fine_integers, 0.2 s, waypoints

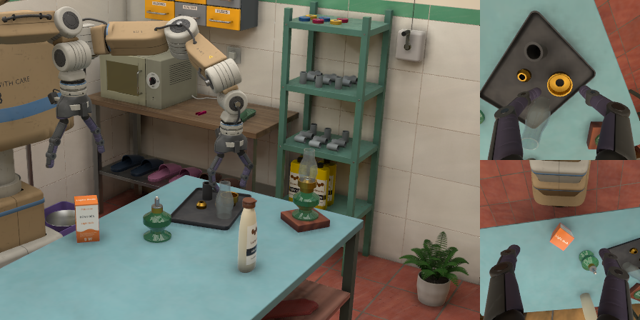R 346 15 949, 0 0 -100, 0 100 0, 126, tips 0 -74 146, 0 74 147. L 482 411 799, 0 0 -100, 35 94 0, 62, tips 0 40 146, 0 -39 146. Base. Camera 1715 -988 1542, -61 71 -34, 75 66 3
34648,1504,94851,5,-31403,29,12610,0,-7440,14611,0,7364,14673,48195,41099,79941,-5565,-30880,27,6193,0,3976,14599,0,-3877,14616,0,0,0

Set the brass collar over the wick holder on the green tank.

34649,1519,94840,4,-31411,16,12610,0,-7436,14613,0,7361,14675,48195,41099,77141,-5574,-30903,20,6206,0,3944,14581,0,-3893,14601,59,47,1
